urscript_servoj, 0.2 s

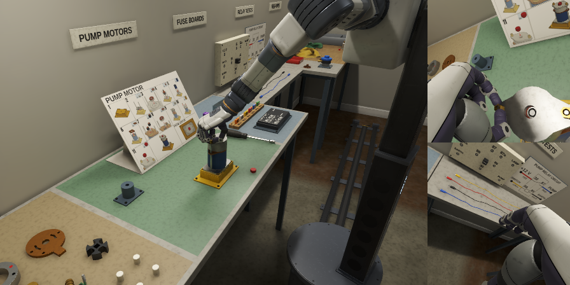R joints -46 66 92 128 93 -99 14, 304 -470 496, 0 0 -100, 100 0 0, 96, tips 15 -12 123, 21 106 124, 4 106 125, -13 107 122, -28 104 102. L joints 60 102 -108 117 16 -43 107, 319 563 146, 0 1 -100, -70 -71 -1, 0, tips 18 -34 106, 19 -55 108, 7 -43 65, -10 -41 57, -22 -41 52. Torso joints 899. Camera -264 1165 608, 60 -64 -48, -73 -69 0
servoj([-0.8006, 1.1440, 1.6101, 2.2421, 1.6259, -1.7220, 0.2480]) # right
rq_move(0) # right
set_thumb([0.015, -0.012, 0.123]) # right
set_index([0.021, 0.106, 0.124]) # right
set_middle([0.004, 0.106, 0.125]) # right
set_ring([-0.013, 0.107, 0.122]) # right
set_little([-0.028, 0.104, 0.102]) # right
servoj([1.0491, 1.7833, -1.8898, 2.0359, 0.2827, -0.7577, 1.8739]) # left
rq_move(255) # left
set_thumb([0.018, -0.034, 0.106]) # left
set_index([0.019, -0.055, 0.108]) # left
set_middle([0.007, -0.043, 0.065]) # left
set_ring([-0.010, -0.041, 0.057]) # left
set_little([-0.022, -0.041, 0.052]) # left
set_torso([0.899])

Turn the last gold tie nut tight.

servoj([-0.8010, 1.1462, 1.6090, 2.2410, 1.6252, -1.7211, 0.2487]) # right
servoj([0.9722, 1.8268, -1.8465, 1.9581, 0.2177, -0.4052, 1.6215]) # left
set_thumb([0.019, -0.048, 0.099]) # left
set_index([0.022, -0.040, 0.098]) # left
set_middle([0.007, -0.044, 0.064]) # left
set_ring([-0.010, -0.042, 0.056]) # left
set_little([-0.021, -0.041, 0.051]) # left
